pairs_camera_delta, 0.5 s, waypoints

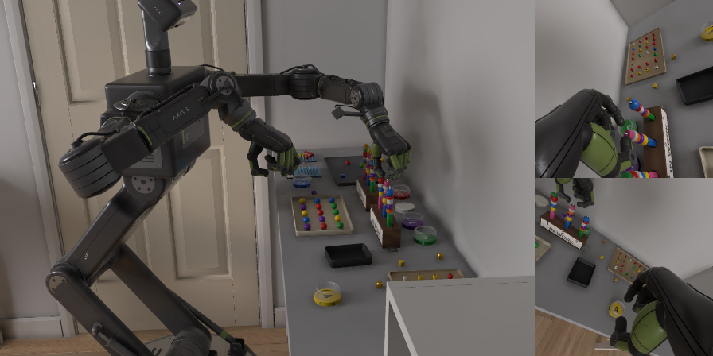R 16 1 1252, 4 94 34, 100 -1 -9, 13, tips 17 27 106, 18 67 107, 7 44 74, -10 40 66, -21 39 60. L 299 4 1481, 6 95 31, -45 -25 86, 7, tips 18 -31 106, 18 -63 108, 6 -43 73, -10 -41 65, -22 -40 58. Base. Camera 660, -4 -94 -34

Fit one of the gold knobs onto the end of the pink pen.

R: position x=+0 y=+0 z=+0 rotation rx=-0.2 ry=+0.0 rz=+0.1 grip=+1 thumb thumb_x=+0 thumb_y=-1 thumb_z=+0 index index_x=+0 index_y=+0 index_z=+0 middle middle_x=+0 middle_y=+0 middle_z=+0 ring ring_x=+0 ring_y=+1 ring_z=+0 little little_x=+0 little_y=+0 little_z=-1 | L: position x=-11 y=-56 z=+47 rotation rx=-1.5 ry=-11.6 rz=-3.0 grip=-1 thumb thumb_x=+0 thumb_y=+0 thumb_z=+0 index index_x=+0 index_y=+0 index_z=+0 middle middle_x=+0 middle_y=+0 middle_z=+0 ring ring_x=+0 ring_y=+1 ring_z=+1 little little_x=+1 little_y=+0 little_z=+1 | base forward=+0 left=-1 turn_left=+0.0
